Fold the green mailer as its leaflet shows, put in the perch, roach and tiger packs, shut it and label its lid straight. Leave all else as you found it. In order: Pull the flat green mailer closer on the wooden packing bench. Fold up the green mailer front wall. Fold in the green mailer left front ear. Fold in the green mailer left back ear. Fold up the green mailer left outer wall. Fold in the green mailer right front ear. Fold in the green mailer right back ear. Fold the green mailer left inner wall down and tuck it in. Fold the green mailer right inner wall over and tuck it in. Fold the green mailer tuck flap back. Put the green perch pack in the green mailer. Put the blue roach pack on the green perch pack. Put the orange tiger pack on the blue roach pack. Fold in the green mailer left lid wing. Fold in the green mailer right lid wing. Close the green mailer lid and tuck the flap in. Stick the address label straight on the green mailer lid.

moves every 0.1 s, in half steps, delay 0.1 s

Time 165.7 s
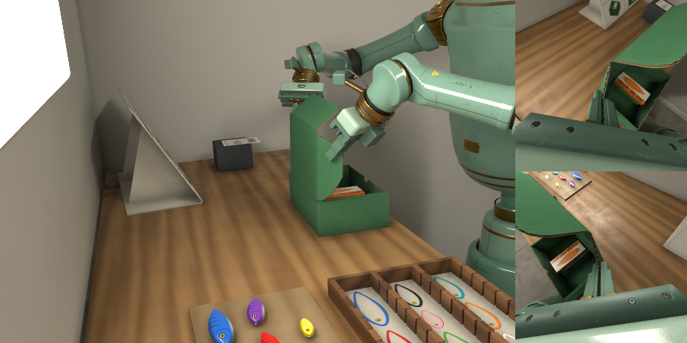C516 R516576580471573437408496538002e567548677 L529575513447572545568504573002e620550455

R515502490498546502500 L512506514500456500500
R514502488498544502500 L510506515500456500500
R514500488498544502500 L510506515502456502500
R512502486496544503500 L508506517502458502500
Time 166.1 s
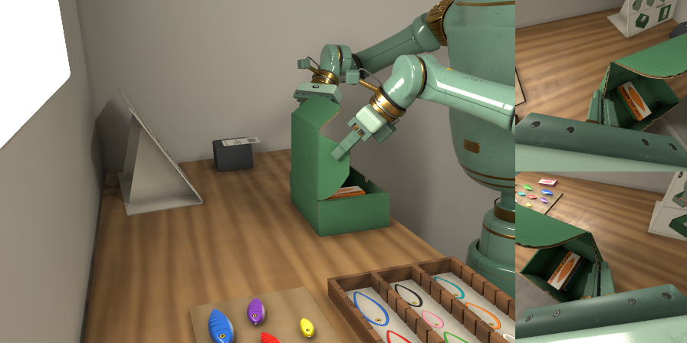C516 R519576579453571448424497565002e567552674 L531576516435571528544504590002e621552456

R512502486496544503500 L506506517502458502500
R512502484496544503500 L504506518502456502500
R510502484497544505500 L503506518503458504500
R510502482495544505500 L503506518503458506500
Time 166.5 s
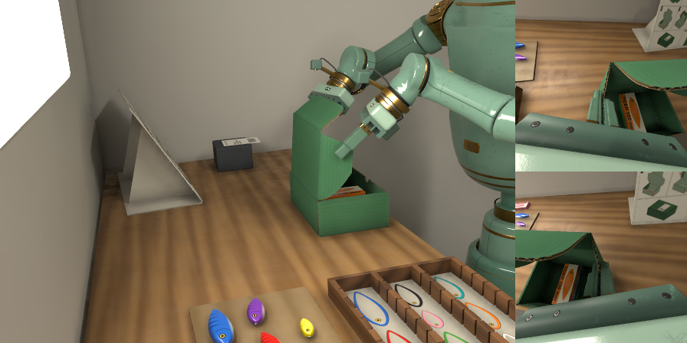C516 R522576576435568468454498589002e565558664 L533576519427568504507503600002e616558462

R510502482495542507500 L503506518503458508500
R512504484493536509500 L504508518504464512500
R514506488492530515500 L508512517502472516500
R523514495492518527500e518526485 L518518514498484529500
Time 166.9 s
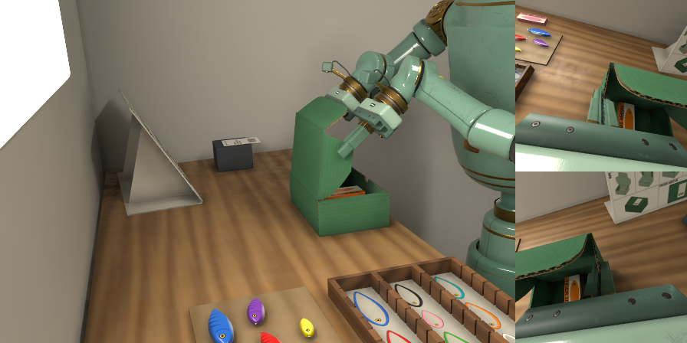C516 R524577574425565486482500598002e566568648 L534577522425564484479500598002e611566474

R530522500493504537500e515512518 L528526510493496537500
R535526503494498543500e514508530 L532530510492502542500
R533530503494498543500e515510522 L529534508492502542500
R529534502494498545500e514512514 L527536506490502542500
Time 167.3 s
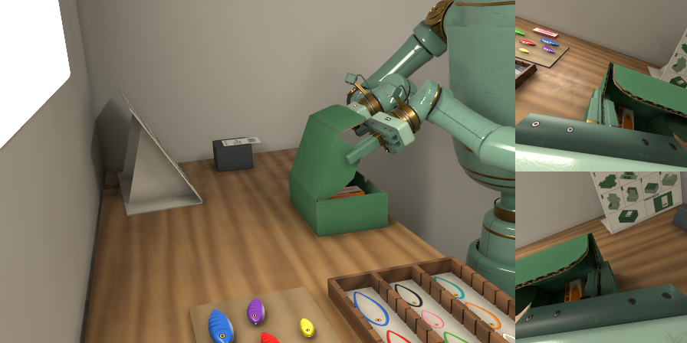C516 R530581574410542491493506600002e570572649 L539581524413541474469494595002e617572474

R526536500495498547500e515514506 L525538507490500544500
R522536501494498545500 L521540507490500542500
R520534501494498543500 L519540507489502540500e514518514
R514522500498498529500 L511526507493502525500
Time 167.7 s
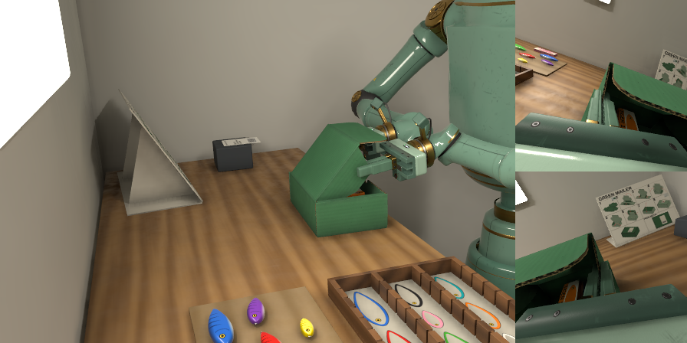C516 R535588575401509490491509599002e573575651 L544588525404508472471491595002e624576474

L505512503
R501500496502498502500
hold
L501502504498502498522
